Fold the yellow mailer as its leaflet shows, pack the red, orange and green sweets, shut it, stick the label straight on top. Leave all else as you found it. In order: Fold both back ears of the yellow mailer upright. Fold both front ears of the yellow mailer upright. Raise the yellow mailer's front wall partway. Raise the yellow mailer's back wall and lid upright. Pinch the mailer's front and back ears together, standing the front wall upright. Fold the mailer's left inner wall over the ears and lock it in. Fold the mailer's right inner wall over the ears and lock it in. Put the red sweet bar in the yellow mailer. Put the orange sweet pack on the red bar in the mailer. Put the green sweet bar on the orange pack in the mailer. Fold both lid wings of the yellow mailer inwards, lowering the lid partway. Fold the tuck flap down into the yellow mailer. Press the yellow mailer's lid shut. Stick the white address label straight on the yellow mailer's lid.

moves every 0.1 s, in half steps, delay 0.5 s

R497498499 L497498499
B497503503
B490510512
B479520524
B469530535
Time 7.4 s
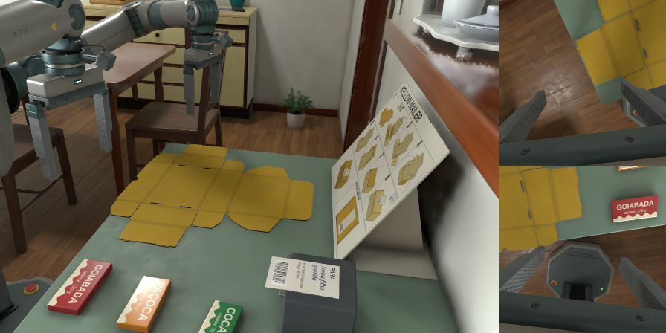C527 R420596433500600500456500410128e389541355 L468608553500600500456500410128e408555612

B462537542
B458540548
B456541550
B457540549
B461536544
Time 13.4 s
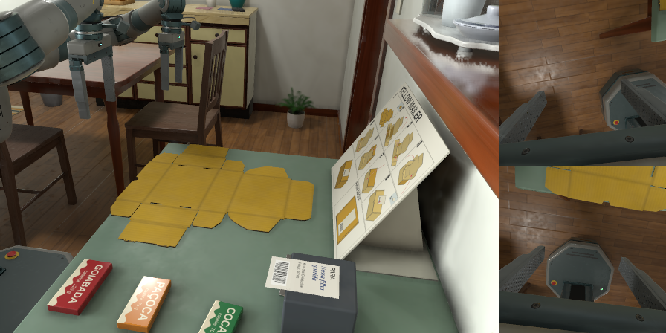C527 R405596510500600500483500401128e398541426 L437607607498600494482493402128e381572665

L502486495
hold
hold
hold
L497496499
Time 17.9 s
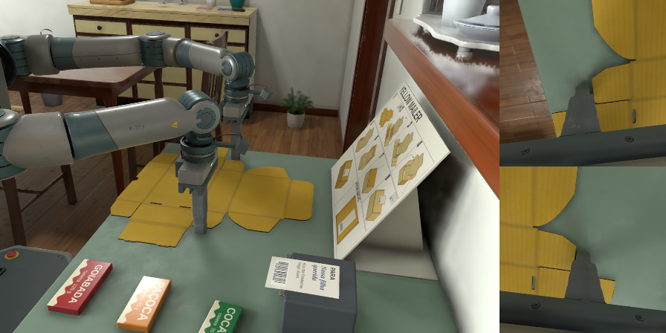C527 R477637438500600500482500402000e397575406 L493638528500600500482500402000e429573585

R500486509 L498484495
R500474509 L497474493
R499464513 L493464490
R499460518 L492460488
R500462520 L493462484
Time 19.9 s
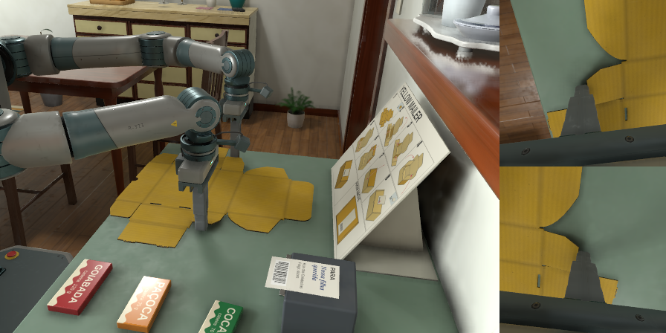C527 R477634439502600509482509402000e395575403 L493634525498600492482491402000e429573587

R513534593 L480534410
R509544570 L482544431
R505536541 L490536458
hold
R499506507
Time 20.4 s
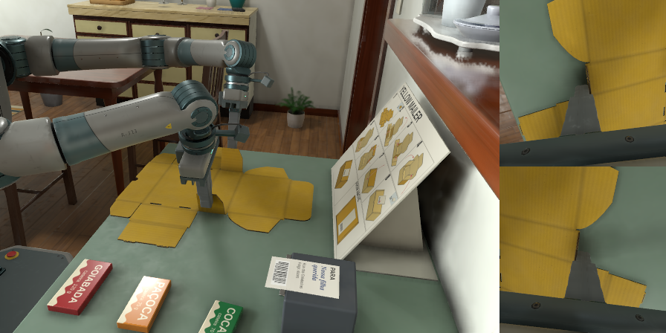C527 R480628455506594532483533407000e397577406 L490628509494595468483468407000e429575584

R499496503 L496496502
R496474491 L499472512
R495444478498500501500 L502444525502500499500
R492418466486500502500 L505418535514500498500
R483410462471500504500 L499410542528500494500
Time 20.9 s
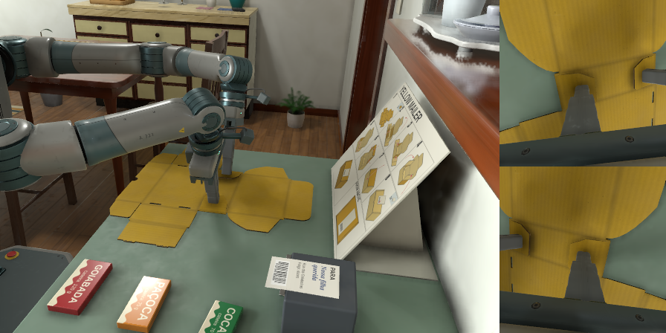C527 R482635466506594533483534407000e399580410 L488635498494594467484467407000e430579579

R452432462466500507500e497432503 L470428551534500493500e493432494
R418458464468500506500 L436456563532500494500e493448538
R391482466472500506500 L413482574529500496500e489468575
R380496466476500506500 L400496575523500497500e489482588
R377504465482500504500 L396506577519500498500e486494592
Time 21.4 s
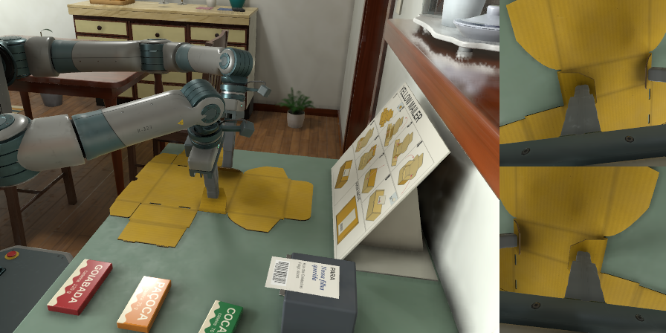C527 R481627462505595530483531406000e399574411 L488627502495595470483470406000e429572579

R377514465486500504500 L396512577515500500500e483500591
R375520466491500504500 L398518576511500500500e481504590
R378524467492500506500 L400522575509500500500
R378528467494500505500 L400528575507500501500
R385536468494500505500 L405536571507500501500
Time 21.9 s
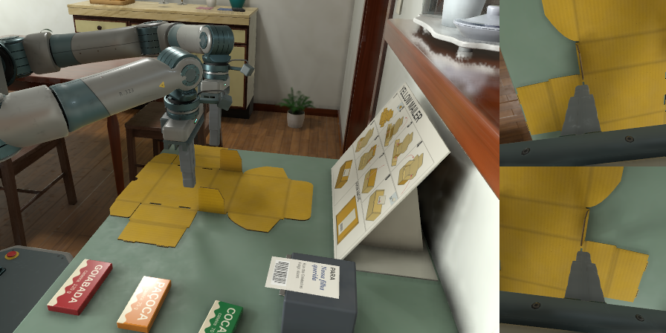C527 R464620455503600509482510402000e392566399 L475620515499600491483491402000e427564592

R406558476 L422560557
R433580486497500503500 L442580537
R462576493 L465576520
R481556497 L484556509
R493528499 L493528503501500502500
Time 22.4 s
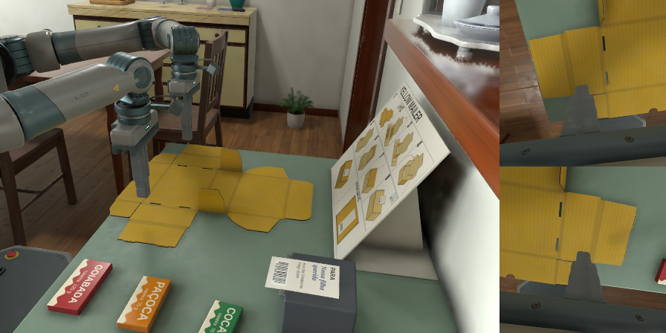C527 R440624448501600502482502402000e380568384 L455624530501600498483498402000e422565611

hold
R496504502
hold
hold
R496502506 L496498495
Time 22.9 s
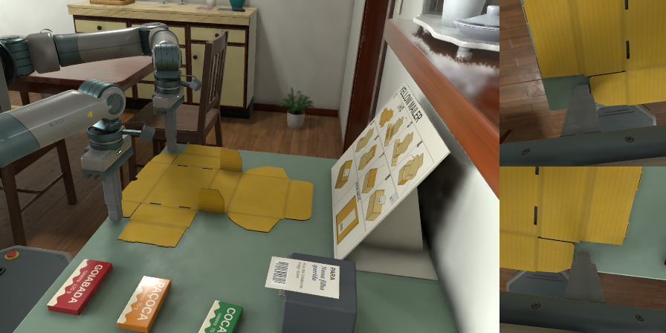C527 R430637445500600500482500402000e376575379 L446637536500600500483500402000e421572617

R496498511 L491498489
R496498515 L491496484e505494487
R496498515500498500500 L492496486
R499498512
R499494507 L498494495
R500486509 L498484495
